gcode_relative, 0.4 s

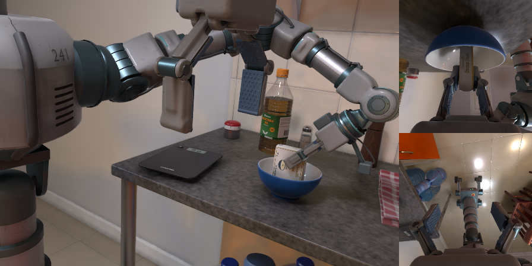R 452 36 275, 0 0 -100, 0 -100 0, 96. L 337 507 91, -69 -10 -72, 11 -99 3, 23. Base. Camera 623 -197 344, -61 74 -27, 76 65 7

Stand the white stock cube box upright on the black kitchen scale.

T2 G91 G1 X-8.3 Y-1.6 Z41.3 A-11.9 B-4.9 C-7.4 S21.0
